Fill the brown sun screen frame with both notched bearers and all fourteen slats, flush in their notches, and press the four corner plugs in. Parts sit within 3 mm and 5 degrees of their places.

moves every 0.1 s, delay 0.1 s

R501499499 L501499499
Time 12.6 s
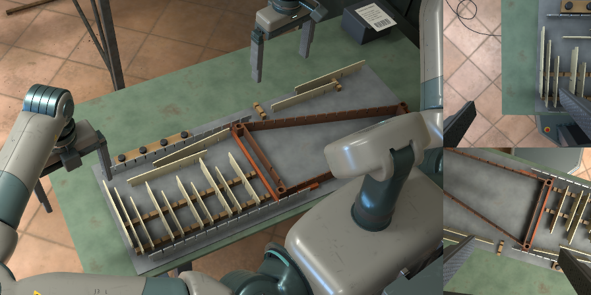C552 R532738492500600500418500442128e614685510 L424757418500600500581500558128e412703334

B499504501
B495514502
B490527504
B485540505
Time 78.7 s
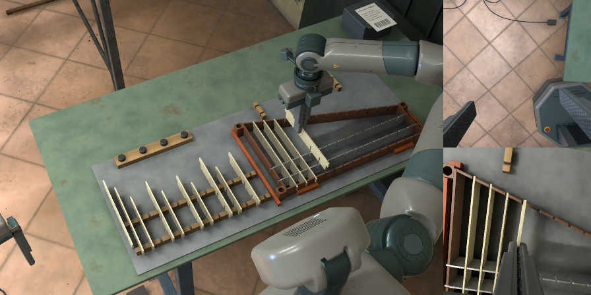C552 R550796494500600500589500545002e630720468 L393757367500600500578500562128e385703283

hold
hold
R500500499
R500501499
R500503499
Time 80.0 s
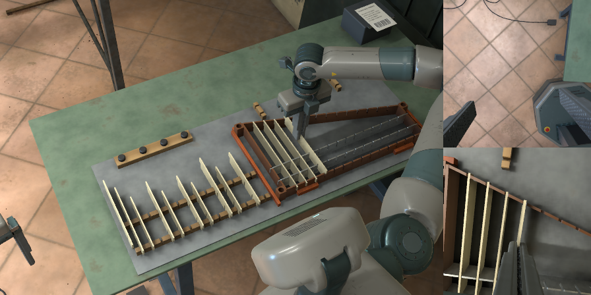C552 R549803494500600500590500545002e630722469 L393757367500600500578500562128e385703283

R500510499
R500510499
R500509499
R500506499
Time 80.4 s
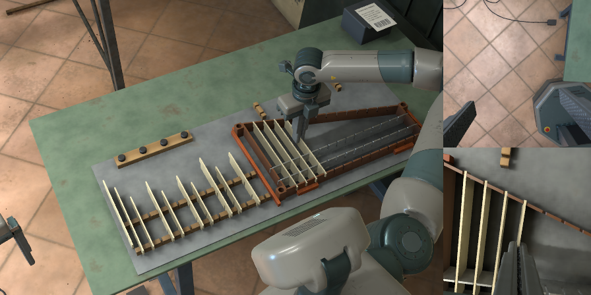C552 R549807494500600500590500544002e629723469 L393757367500600500578500562128e385703283

hold
hold
hold
R501500499500500501514
hold
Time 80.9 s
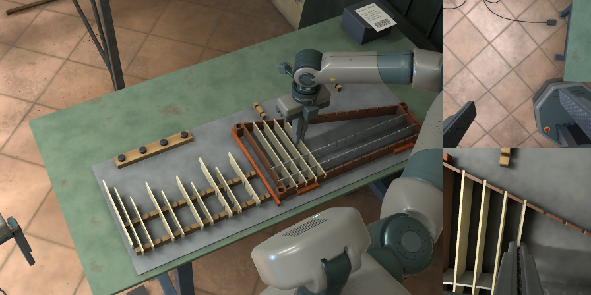C552 R549808494500600500590500544002e629723469 L393757367500600500578500562128e385703283

hold
hold
R500497499
R500487499e497492500
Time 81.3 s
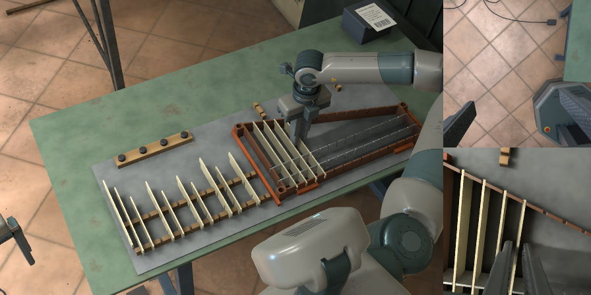C552 R550808494499600500590501544016e630724469 L393757367500600500578500562128e385703283

R498476499
R487465496
R474461491
R456468485
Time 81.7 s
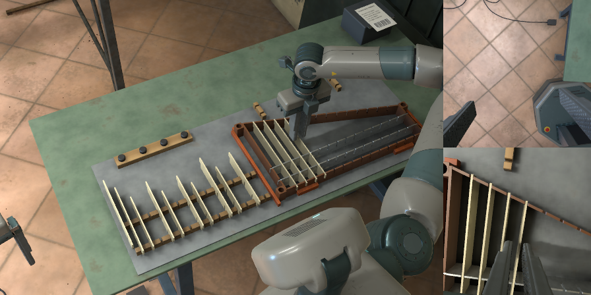C552 R548801493499600500590501544016e630721468 L393757367500600500578500562128e385703283

R442478481500500499500
R432489478e436476521
R428495476e429479520
R427498476e429480516
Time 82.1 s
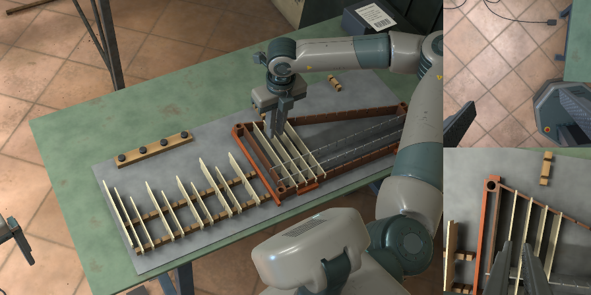C552 R530794488500600500590500544016e616714473 L393757367500600500578500562128e385703283

R427499475
R427499476
R427499475
R427499476
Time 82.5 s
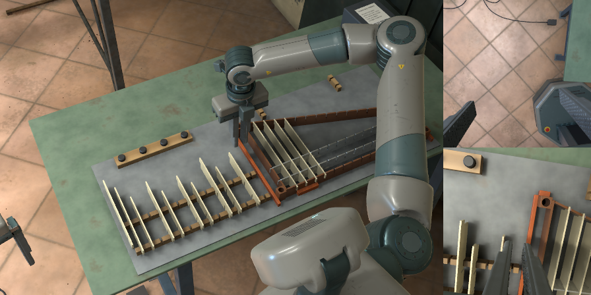C552 R507794480501600500590500544016e593708478 L393757367500600500578500562128e385703283

R427499476e427496499
R427499476e425497495
R427499476e426498491
R427499476e426501487
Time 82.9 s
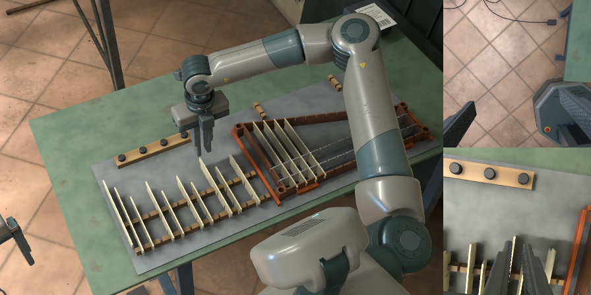C552 R483794473501600500590500544016e569706478 L392757367500600500578500562128e385703283

R428500476e427504484
R428499476
R428499477
R428499477
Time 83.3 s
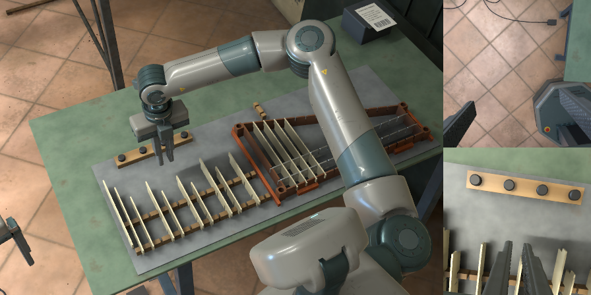C552 R460794465501600499590500544016e546707473 L392757367500600500578500562128e385703283

R428500477
R432503477
R437506479
R450513484501499502500
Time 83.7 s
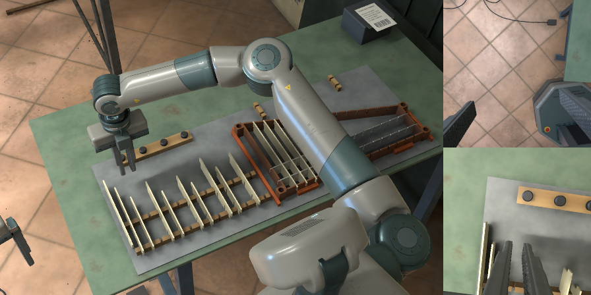C552 R438794458501600499590500544016e524710464 L392757367500600500578500562128e385702283

R464517489
R480515494
hold
R498503499
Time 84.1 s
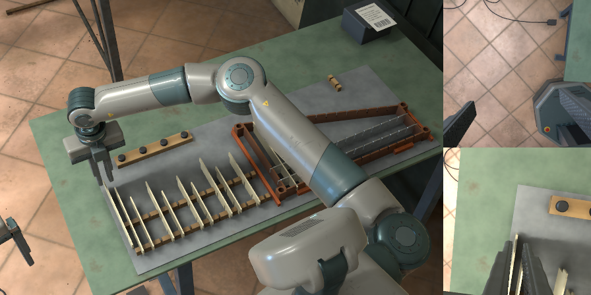C552 R426799454500600500589500545016e511716456 L392757367500600500578500562128e385702283

hold
hold
hold
hold
hold
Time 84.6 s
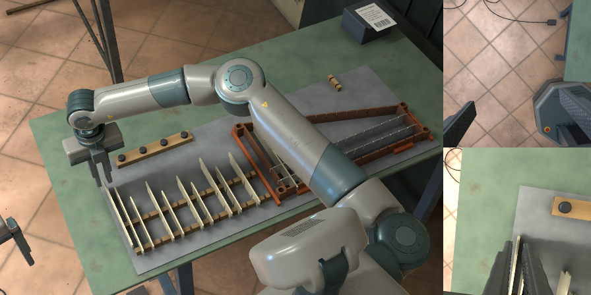C552 R425800454499600500589501545016e510717456 L392757367500600500578500562128e385702283

R502499500
R503499501
hold
hold
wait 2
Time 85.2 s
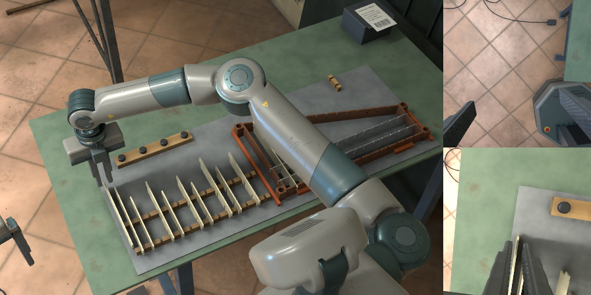C552 R426800454499600500589501545016e510717456 L392757367500600500578500562128e385702283

R502504499
R502511499
R502518499
R501520499
R501516500500500500500
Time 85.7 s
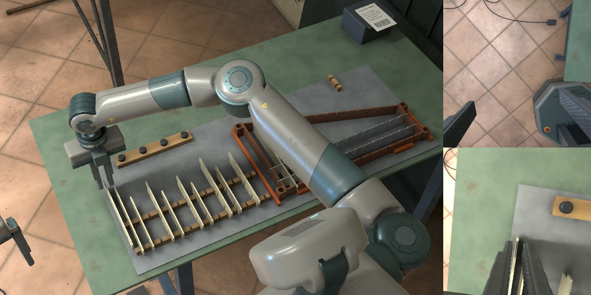C552 R426804454499600500589501545016e510718456 L392757367500600500578500562128e385702283

R501511500
R501506500
hold
hold
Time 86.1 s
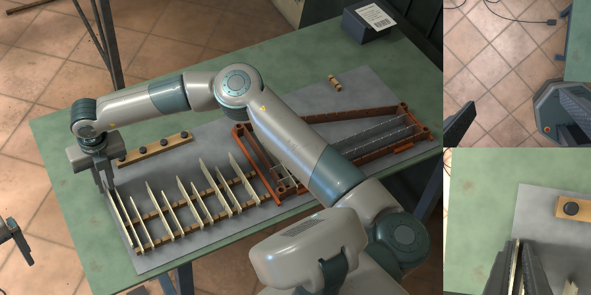C552 R426807454500600500589500545016e510721456 L392757367500600500578500562128e385702283

R502499499500500500492
hold
hold
hold
hold
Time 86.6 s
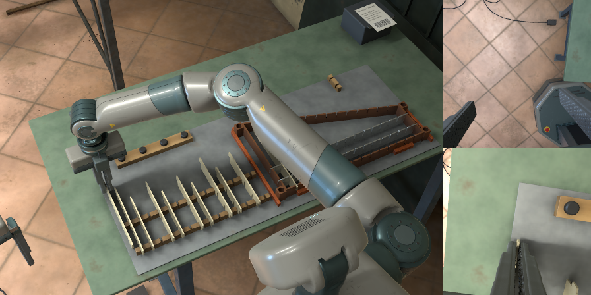C552 R426808454500600500589500545006e510721456 L392757367500600500578500562128e385702283

R503499496
R506499491
R509499483
R513499477
R515499473e505491502
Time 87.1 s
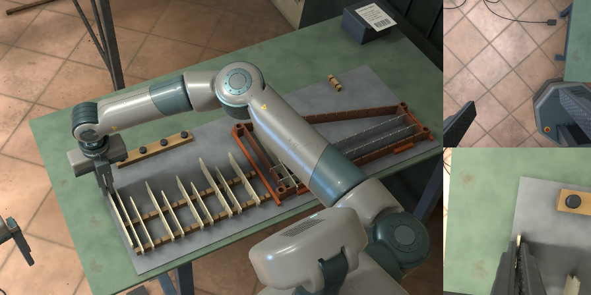C552 R427808452500600500589500545006e510720457 L392757367500600500578500562128e385702283

R515499473e505489501
R513499477e503492500
R510499482
R507499489
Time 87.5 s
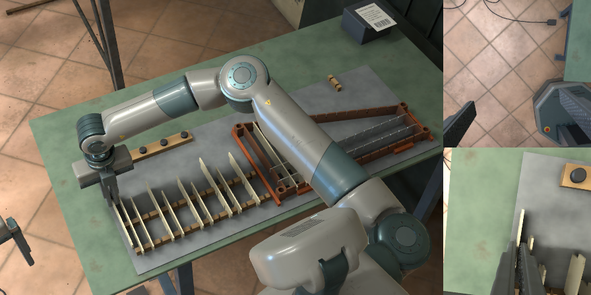C552 R431808443499600500589500545006e513717457 L392757367500600500578500562128e385702283

hold
hold
R501499499499500500494
hold
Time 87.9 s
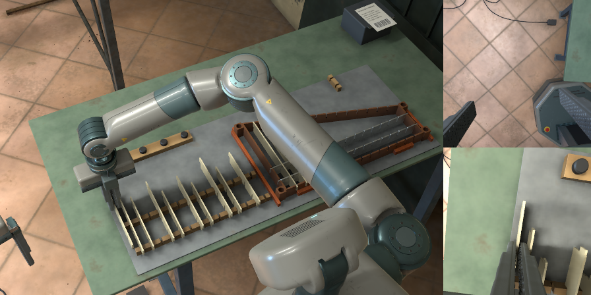C552 R432808441500600500589500545006e513716458 L392757367500600500578500562128e385703283

hold
R502499500500500500500
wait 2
R502498500
R501492499
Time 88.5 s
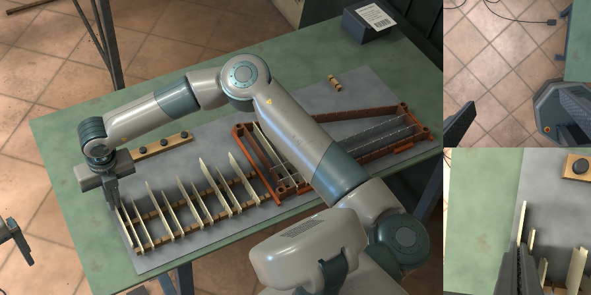C552 R432808441500600500589501545002e513716458 L392757367500600500578500562128e385703283

R501483499
R501469499
R504457501
R516454506
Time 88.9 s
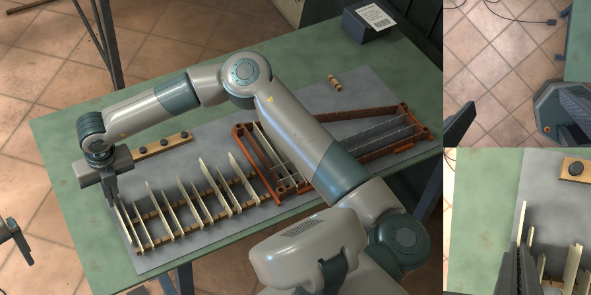C552 R432802441500600500589501545002e514714457 L392757367500600500578500562128e385703283

R532457513
R549469520
R562481526
R569491528
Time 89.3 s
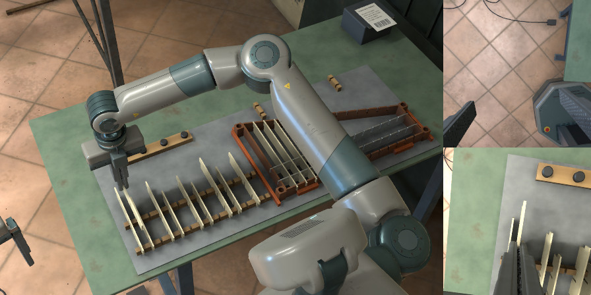C552 R442790445499600500589501545002e522705461 L392757367500600500578500562128e385703283

R572496529
R573499529e566494524
R573499529
R573499529
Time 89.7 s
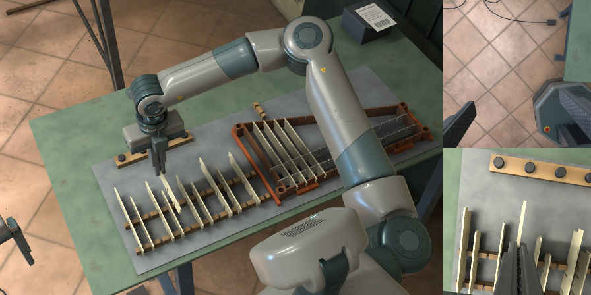C552 R464788455499600500589501545002e543702470 L392757367500600500578500562128e385703283

R573499530500501499500
R573499530
R573500530
R573500530e571507504
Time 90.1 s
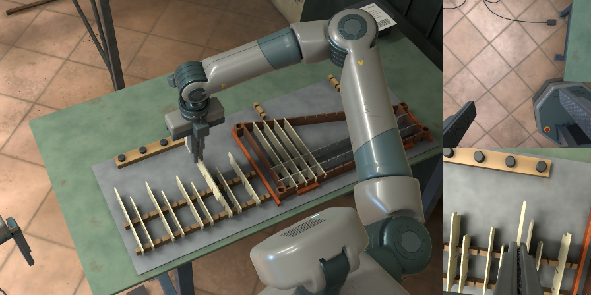C552 R483788463499600500590501545002e566702476 L392757367500600500578500562128e385703283

R573500529
R573499529
R573499529
R573499529
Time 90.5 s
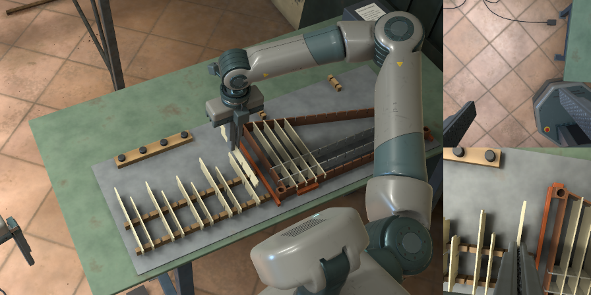C552 R506788473499600500590501544002e590705477 L393757367500600500578500562128e385703283

R572499529e568517487
R573499529e566517483
R572500529e562519481
R571502528e559522479
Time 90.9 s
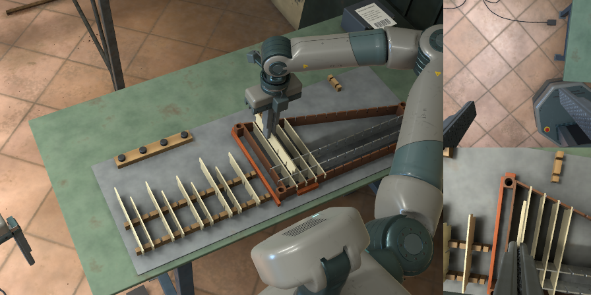C552 R531788484499600500590501544002e613710473 L393757367500600500578500562128e385703283

R568506527
R558512523
R545518518
R529521511
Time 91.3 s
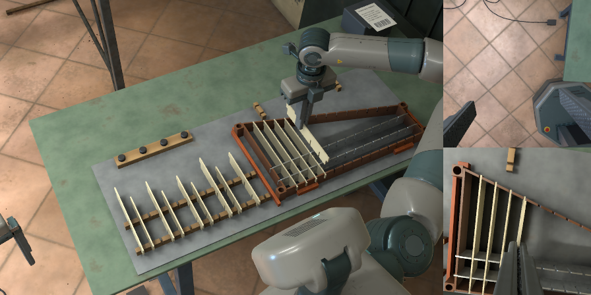C552 R550790492499600500590501544002e632718467 L393757367500600500578500562128e385703283

R515520505
R506513501
R502507499
hold
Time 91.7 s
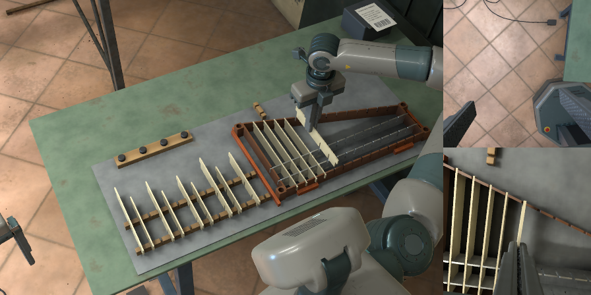C552 R557797495500600500590500544002e636722465 L393757367500600500578500562128e385703283

hold
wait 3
R499498499
hold
hold
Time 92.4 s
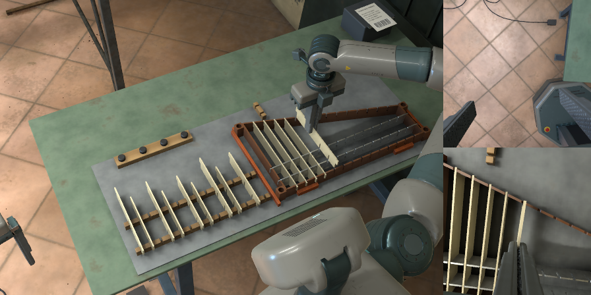C552 R557797495500600500590500544002e636723465 L393757367500600500578500562128e385703283

R499499499
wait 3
R501500499
R501502499
R501503499
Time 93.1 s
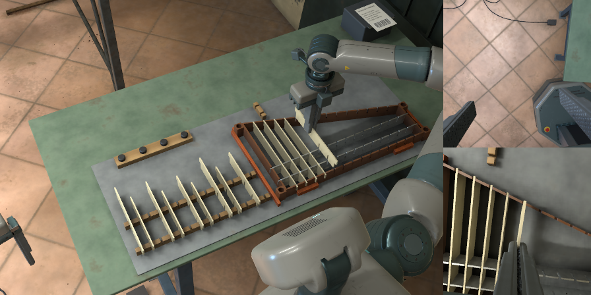C552 R556797495500600500590500544002e636723465 L393757367500600500578500562128e385703283

R501505499
R500507499
R500510499
R500511499
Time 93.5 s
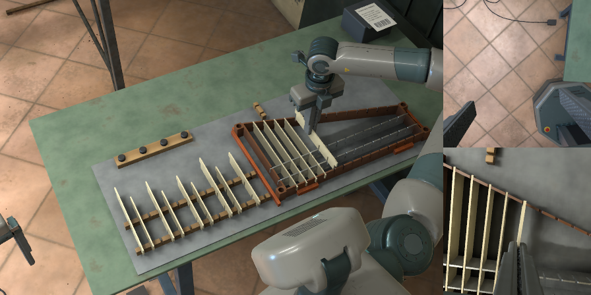C552 R557799495500600500590500544002e636723465 L393757367500600500578500562128e385703283

R500511499
R500509499
R500507499
R501508499
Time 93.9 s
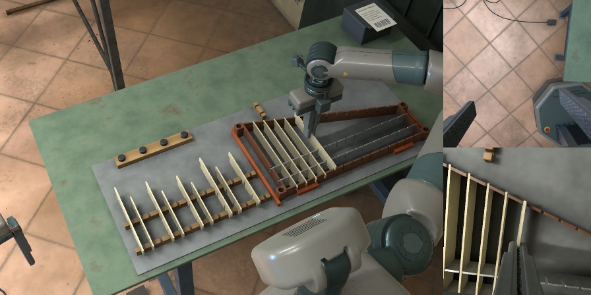C552 R556803495500600500590500544002e636724465 L393757367500600500578500562128e385703283

R501510499
R500511499e497500502
R500509499e497500502
R500505499e496497502
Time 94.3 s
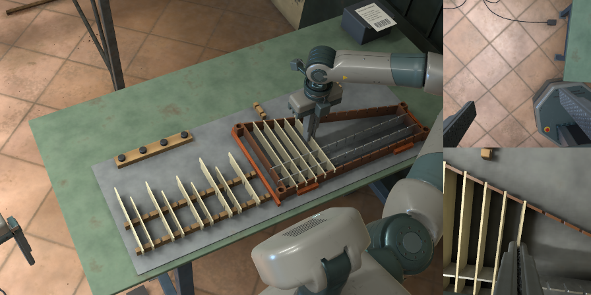C552 R557806495500600500590500544002e636725466 L393757367500600500578500562128e385703283

Re496499502
R500500499
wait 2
R500500499500500500514
hold
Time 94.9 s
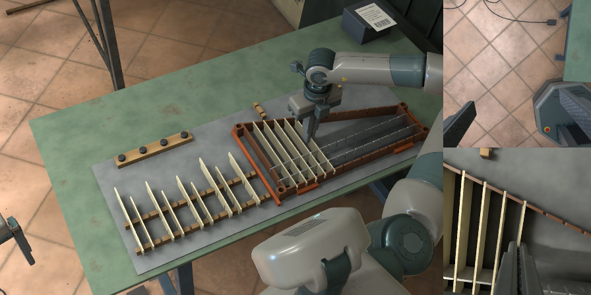C552 R557808495500600500590500544002e635725466 L393757367500600500578500562128e385703283

hold
hold
R501492499
R501481499
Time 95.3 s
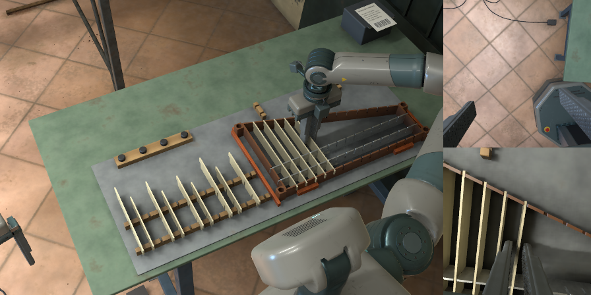C552 R556808495500600500590500544016e635725466 L393757367500600500578500562128e385703283

R494469496
R482462490
R466464482
R450473474e459474518
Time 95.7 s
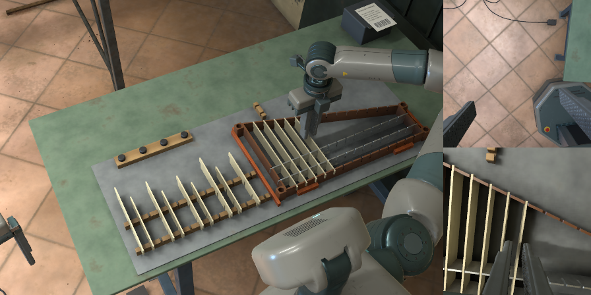C552 R555801494499600500590500544016e635723466 L393757367500600500578500562128e385703283

R439484469e449471521
R434492466
R433497464
R432499463
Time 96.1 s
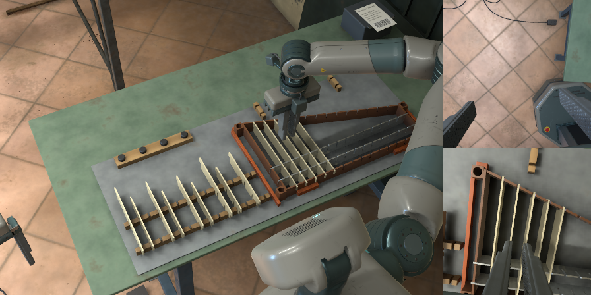C552 R538794486500600501590500544016e621715471 L393757367500600500578500562128e385703283

R432499463e430482516
R431499464e427483513
R431499464e426485509
R431499464e425488506
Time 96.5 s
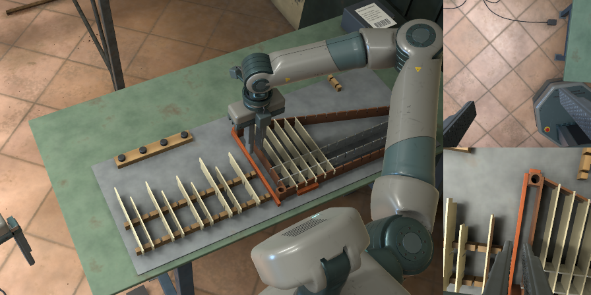C552 R516794475501600500590499544016e599708477 L393757367500600500578500562128e385703283

R431499464e425491502
R432499464e424492498
R432500464e425495494
R432499464e425496490
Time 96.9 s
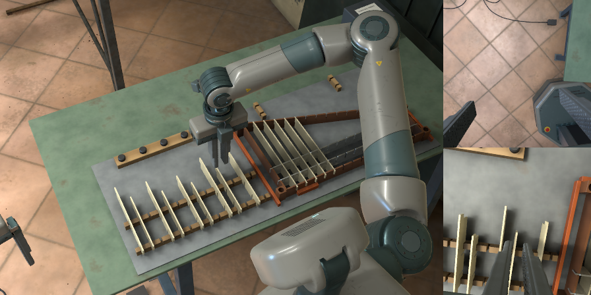C552 R494794463501600500590499544016e575704478 L392757367500600500578500562128e385703283

R432500463e426499487
R432499464e427501483
R432499464e427503479
R432499464e430505476
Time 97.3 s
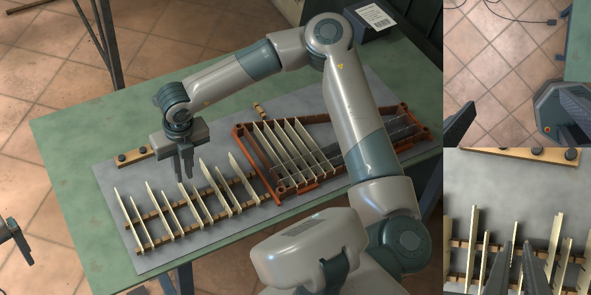C552 R473794452501600500590499544016e552703473 L392757367500600500578500562128e385702283

R434501465e433508474
R438504467e437509472
R447509472
R459516478
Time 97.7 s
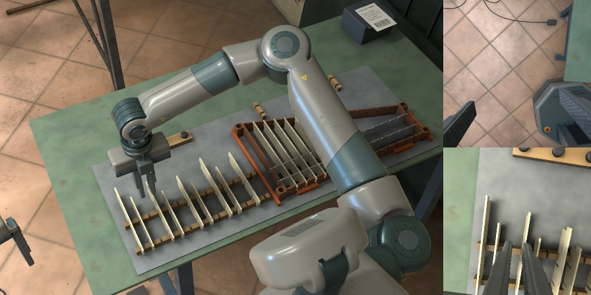C552 R451794441501600500590499544016e530704465 L392757367500600500578500562128e385703283

R473517486
hold
hold
hold
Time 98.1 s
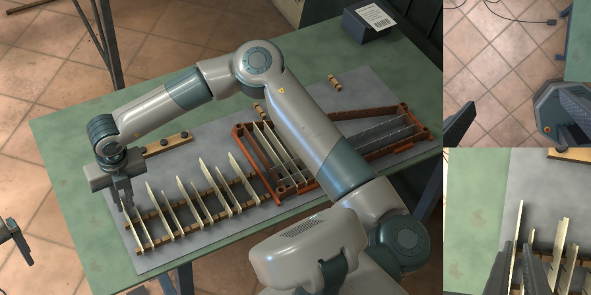C552 R440799435501600500590499544016e519709460 L392757367500600500578500562128e385702283

hold
hold
hold
hold
R502499500
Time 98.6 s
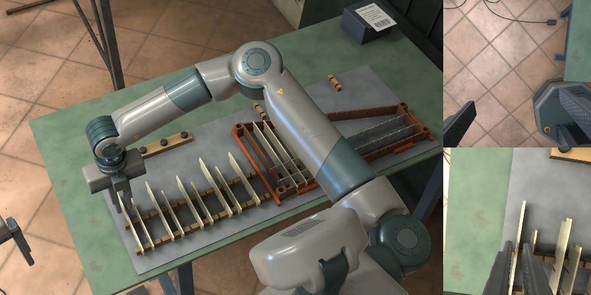C552 R440800435500600500590500544016e518709460 L392757367500600500578500562128e385702283

R503499500
hold
hold
hold
hold
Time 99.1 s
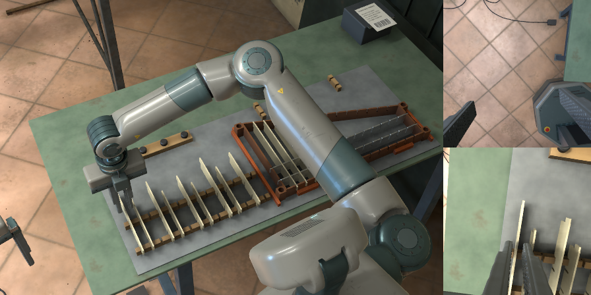C552 R440800435500600500590500544016e519709460 L392757367500600500578500562128e385702283

R501504500
R501509500
R502515499
R502518499
R502516499
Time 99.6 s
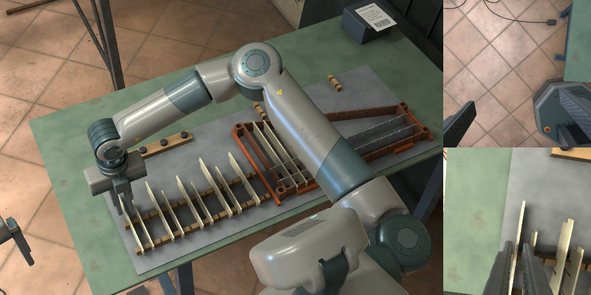C552 R440803435500600500590500544016e518710460 L392757367500600500578500562128e385702283

R501512500
R501506500
hold
hold
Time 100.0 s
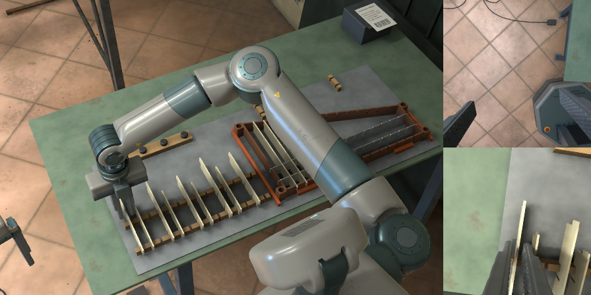C552 R440807435500600500590500544016e518713460 L392757367500600500578500562128e385702283

R502499500499500501484
hold
hold
R501499500500500500500
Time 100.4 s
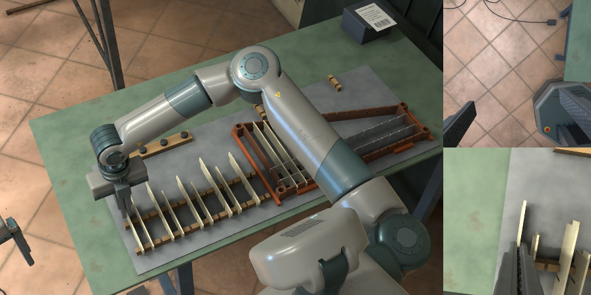C552 R440807435499600499590501544002e518713461 L392757367500600500578500562128e385702283

R501498499
R501492499
R501484499
R501471500
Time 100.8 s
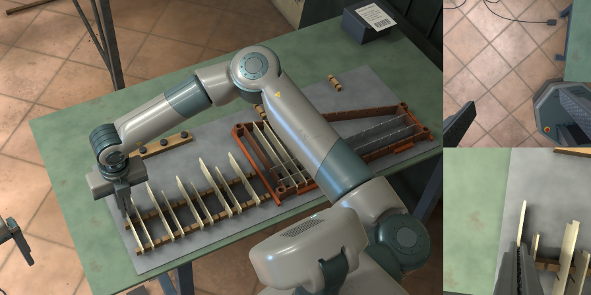C552 R440806435500600499590501544002e518713461 L392757367500600500578500562128e385702283

R504461501
R515456507
R529459513
R545470521
